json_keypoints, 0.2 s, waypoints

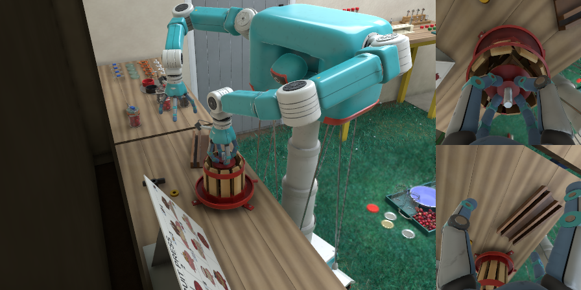R 322 -385 1019, 0 1 -100, -77 64 0, 123, tips 0 -68 123, 96 0 108, 0 68 123, -96 0 109. L 366 -49 981, 1 0 -100, -31 -95 -1, 30, tips 0 21 122, 21 0 122, 0 -22 122, -23 0 122. Base. Camera 986 734 1664, -51 -67 -53, -78 62 -3
{"right": {"points": [321.9, -385.4, 1138.5, 377.0, -430.1, 1018.3, 267.2, -339.0, 1018.8], "thumb": [0.0, -68.3, 123.4], "index": [96.0, 0.0, 108.2], "middle": [0.0, 67.8, 123.4], "ring": [-96.2, 0.0, 108.6]}, "left": {"points": [364.7, -49.4, 1101.2, 357.8, -72.7, 981.1, 373.5, -24.9, 981.4], "thumb": [0.0, 21.3, 122.0], "index": [20.9, 0.0, 122.2], "middle": [0.0, -22.4, 122.3], "ring": [-22.9, 0.0, 122.0]}, "base": [0.0, 0.0, 0.000]}

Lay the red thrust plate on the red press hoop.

{"right": {"points": [322.1, -385.5, 1138.5, 370.0, -424.1, 1018.3, 274.6, -344.9, 1018.7], "thumb": [0.0, -58.3, 123.4], "index": [96.1, 0.0, 108.0], "middle": [0.0, 56.8, 123.4], "ring": [-95.5, 0.0, 109.3]}, "left": {"points": [364.6, -49.4, 1099.9, 357.2, -73.9, 979.7, 373.8, -23.5, 980.1], "thumb": [0.0, 23.3, 122.0], "index": [22.9, 0.0, 122.2], "middle": [0.0, -24.4, 122.3], "ring": [-24.9, 0.0, 122.0]}, "base": [-0.1, 0.0, 0.000]}
